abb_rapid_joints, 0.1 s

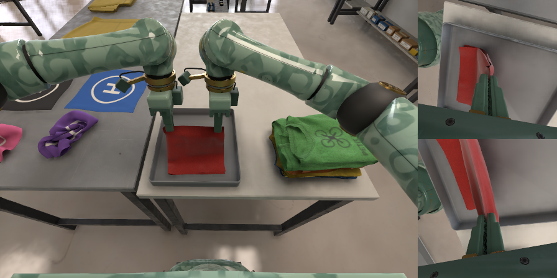R joints 84 11 -74 81 130 -131 27, 482 -25 127, -18 0 -98, 98 -1 -18, 2. L joints 96 26 -92 90 133 -112 10, 483 109 128, -19 0 -98, 98 0 -19, 2. Torso joints 289. Base. Head 0 54. Camera 159 0 514, 59 0 -81, 0 -100 0
T_ROB_R: MoveAbsJ [83.8,11.4,-74.3,81.5,130.2,-130.6,26.6], vmax, fine, tool0;
T_ROB_R: g_MoveTo 2.2;
T_ROB_L: MoveAbsJ [96.1,26.5,-91.7,90.2,133.4,-111.7,9.9], vmax, fine, tool0;
T_ROB_L: g_MoveTo 1.7;
Set_torso [288.9];
Set_base [0.0,0.0,0.0];
Set_head [0.0,54.1];

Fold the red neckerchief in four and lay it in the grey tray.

T_ROB_R: MoveAbsJ [82.9,10.5,-73.8,78.9,128.7,-130.5,24.8], vmax, fine, tool0;
T_ROB_R: g_MoveTo 0.9;
T_ROB_L: MoveAbsJ [95.1,25.7,-91.5,87.9,132.4,-111.6,8.3], vmax, fine, tool0;
T_ROB_L: g_MoveTo 0.3;
Set_base [0.1,0.2,0.0];
